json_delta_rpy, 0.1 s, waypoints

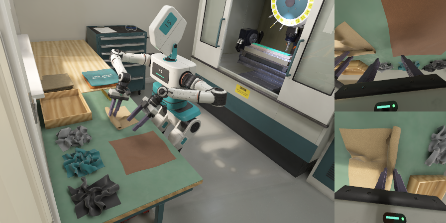R 518 20 33, 34 -3 -94, 94 -9 34, 22. L 503 255 91, 65 -20 -73, 15 98 -13, 80. Base. Camera 1026 1214 837, -54 -67 -51, -81 59 8

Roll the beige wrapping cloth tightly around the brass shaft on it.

{"right": {"position": {"x": 3.9, "y": -1.2, "z": -7.3}, "rotation": {"roll": -0.2, "pitch": -0.3, "yaw": -0.3}, "grip": 0.25}, "left": {"position": {"x": 1.2, "y": 0.2, "z": -1.7}, "rotation": {"roll": 0.2, "pitch": 0.1, "yaw": -0.3}}, "base": {"forward": -0.3, "left": 0.0, "turn_left": 0.0}}
